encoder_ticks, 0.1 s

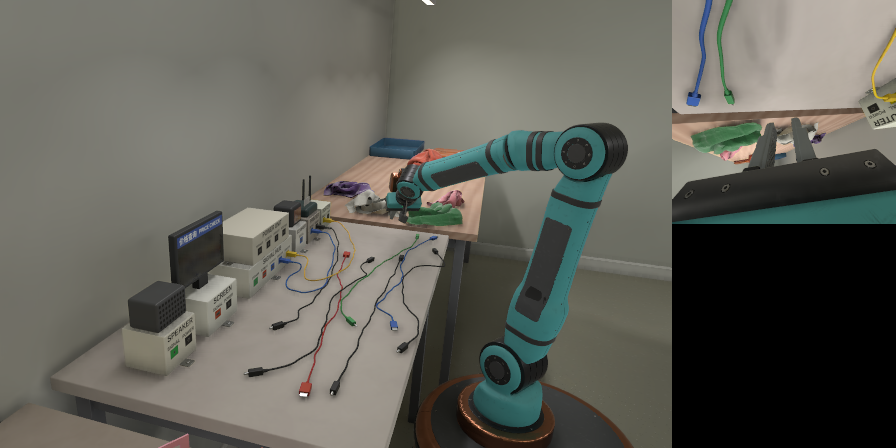R joints 17 -14 128 -41 32 59, 573 -238 90, 49 -51 -71, 73 68 1, 22. Camera -219 1263 602, 54 -78 -31, -81 -58 4
2242,1889,3500,1582,2413,2717,22

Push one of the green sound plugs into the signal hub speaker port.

2236,1874,3515,1508,2509,2873,22
